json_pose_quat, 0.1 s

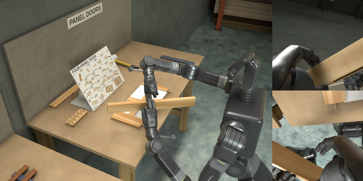R 477 54 249, -58 81 0, 0 0 -100, 70, tips 15 4 124, 24 89 125, 6 89 125, -10 40 66, -22 39 60. L 458 130 251, 58 -82 0, 0 0 -100, 43, tips 16 -17 124, 24 -74 125, 7 -75 125, -10 -43 56, -22 -42 51. Base. Camera 65 1160 1100, 34 -75 -57, -91 -42 1
{"right": {"position": [0.477, 0.054, 0.249], "rotation": [0.674, -0.672, -0.217, 0.214], "gripper": 0.070, "thumb": [0.015, 0.004, 0.124], "index": [0.024, 0.089, 0.125], "middle": [0.006, 0.089, 0.125], "ring": [-0.010, 0.040, 0.066], "little": [-0.022, 0.039, 0.060]}, "left": {"position": [0.458, 0.130, 0.251], "rotation": [0.214, -0.215, 0.674, -0.674], "gripper": 0.043, "thumb": [0.016, -0.017, 0.124], "index": [0.024, -0.074, 0.125], "middle": [0.007, -0.075, 0.125], "ring": [-0.010, -0.043, 0.056], "little": [-0.022, -0.042, 0.051]}, "base": [0.000, 0.000, 0.000]}

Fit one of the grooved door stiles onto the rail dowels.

{"right": {"position": [0.465, 0.074, 0.248], "rotation": [0.677, -0.668, -0.226, 0.212], "thumb": [0.015, 0.005, 0.124], "middle": [0.007, 0.089, 0.125], "ring": [-0.011, 0.040, 0.066], "little": [-0.021, 0.039, 0.060]}, "left": {"rotation": [0.213, -0.215, 0.673, -0.674], "gripper": 0.028, "thumb": [0.018, -0.050, 0.115], "index": [0.022, -0.058, 0.121], "middle": [0.005, -0.058, 0.120], "little": [-0.021, -0.041, 0.051]}}
